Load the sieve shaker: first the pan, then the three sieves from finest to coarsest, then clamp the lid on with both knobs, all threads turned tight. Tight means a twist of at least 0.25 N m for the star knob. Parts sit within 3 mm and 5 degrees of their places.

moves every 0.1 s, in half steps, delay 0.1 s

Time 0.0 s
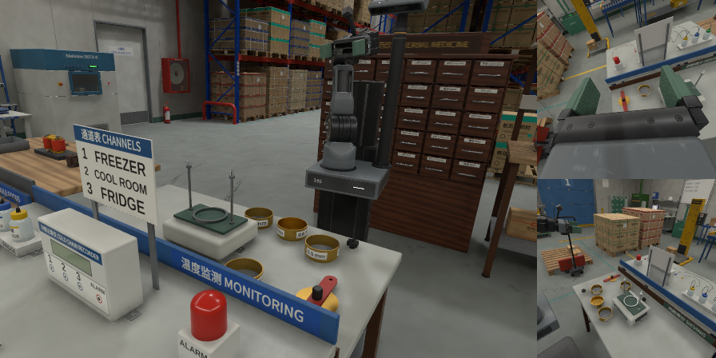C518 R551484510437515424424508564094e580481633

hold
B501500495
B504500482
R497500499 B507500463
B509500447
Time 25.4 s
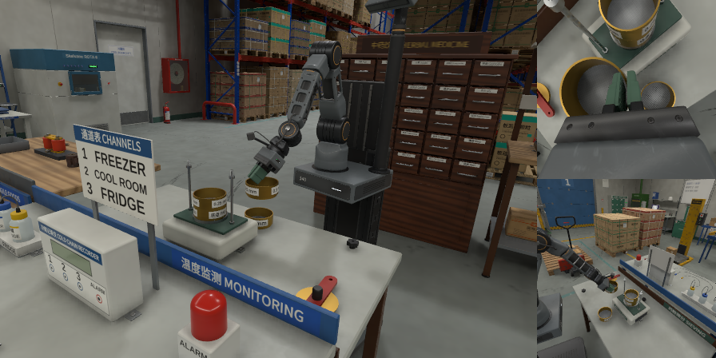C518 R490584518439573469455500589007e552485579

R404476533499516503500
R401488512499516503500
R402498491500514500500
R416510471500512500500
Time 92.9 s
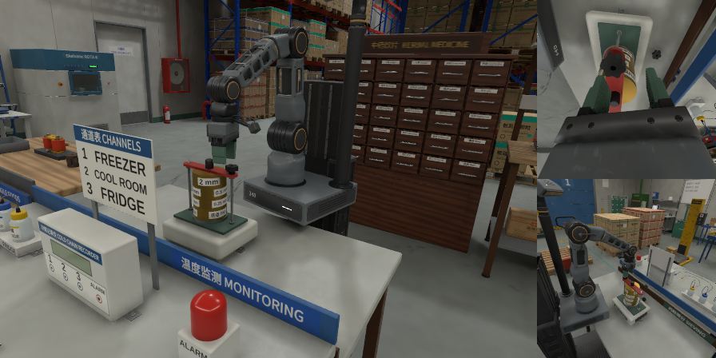C518 R468562487500600499484500401055e516478548

R418526445499418498500
R423546445499416498500
R429560444499416498500
R437570447497416499500
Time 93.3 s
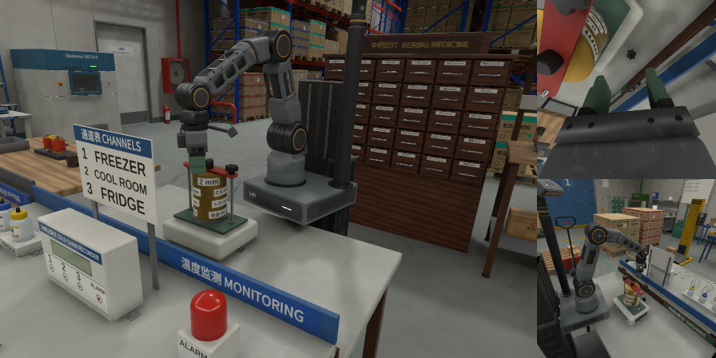C518 R453568476502600500537499407055e505481536

R443576450497416499500
R449584456496416502500
R453590461496418502500
R461594471496418502500
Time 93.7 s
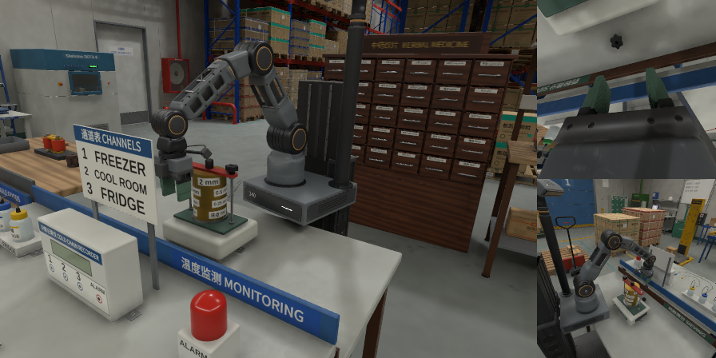C518 R442585466503600500584498446055e491491522

R467600483496418502500
R479604504497418504500
R492602520497420504500
R505590531499428503500
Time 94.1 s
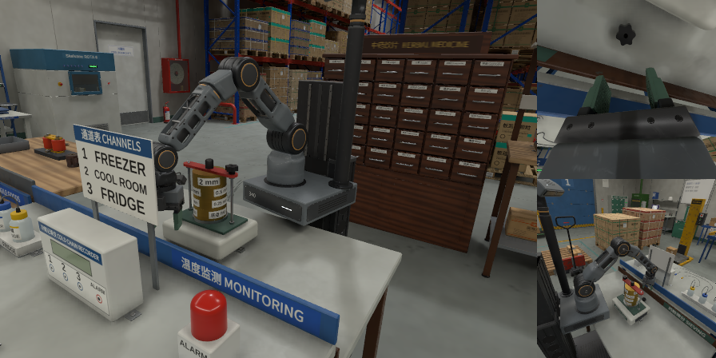C518 R435607464501600500600499504055e481503513

R508576534498444501500
R509552527498466501500
R506532517
R504514507500496500500
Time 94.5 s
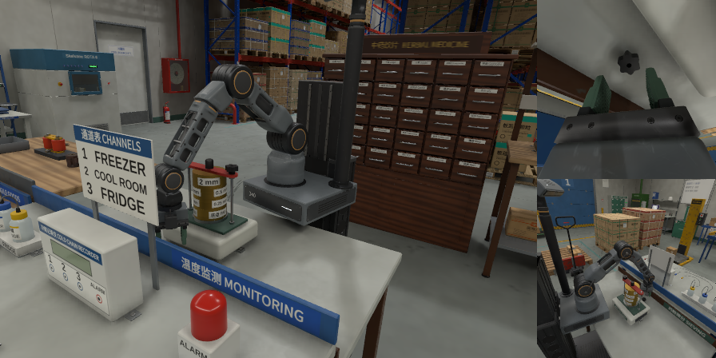C518 R437621470500600500593500538055e477508510

hold
hold
R501508502
R501520502
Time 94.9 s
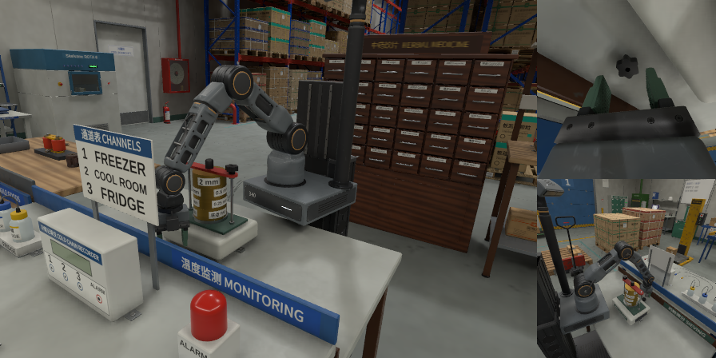C518 R437622471500600500592500539055e476509510

R502534504
R502542504501500502489
R501538502
R500526500
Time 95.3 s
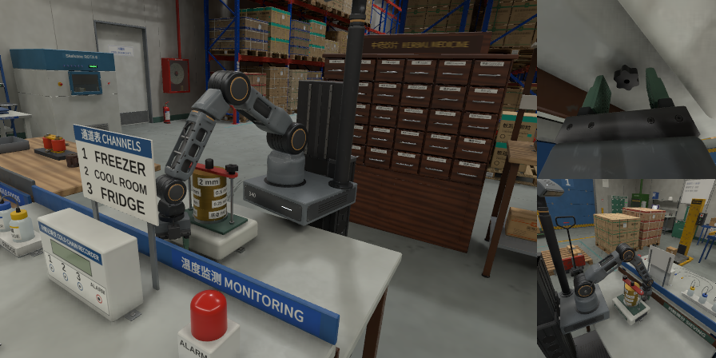C518 R437630471500600500592500539055e474512508

hold
hold
R500500500
R500500500500500500460
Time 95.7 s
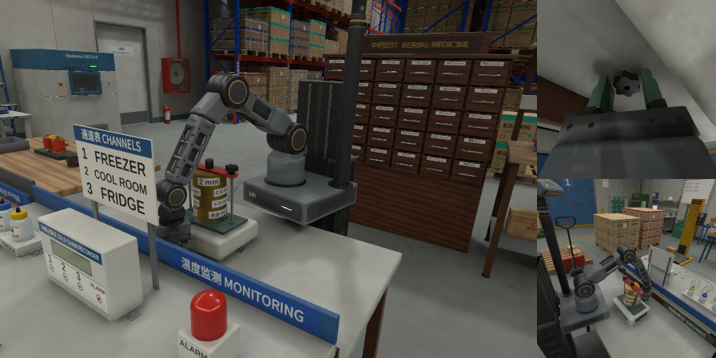C518 R437632471500600500592500539044e473515507

R500500500500500500460
R500500500500500500462
hold
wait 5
R500488500
